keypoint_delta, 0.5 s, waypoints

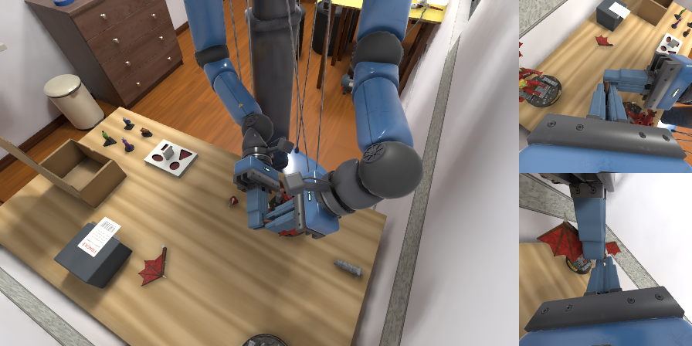R -23 459 199, 0 11 -99, -61 -79 -9, 4. L 10 447 193, -67 74 1, 4 3 100, 9. Base. Camera 687, -3 83 56, 100 4 0

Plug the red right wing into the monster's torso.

R501500502511515502486483499 L500498499500501492501502510 B499500500
